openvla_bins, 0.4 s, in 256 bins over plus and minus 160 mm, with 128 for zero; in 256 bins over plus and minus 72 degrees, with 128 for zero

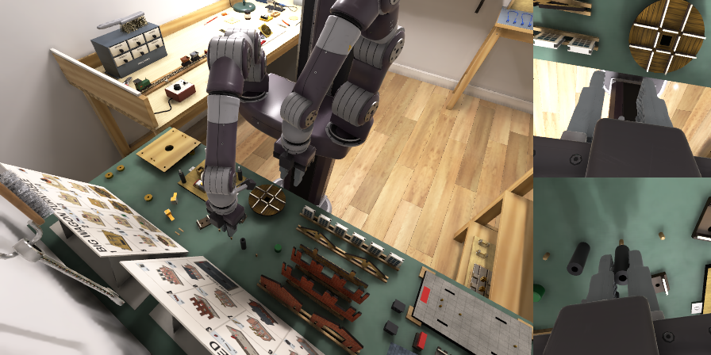R -108 148 763, -1 64 77, -82 -44 36, 15. L 69 -2 737, 0 63 78, -82 -45 36, 34. Base. Camera 1508, 1 -64 -77

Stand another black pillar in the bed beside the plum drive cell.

114 67 115 128 128 128 19 128 128 128 128 128 128 91 128 128 128
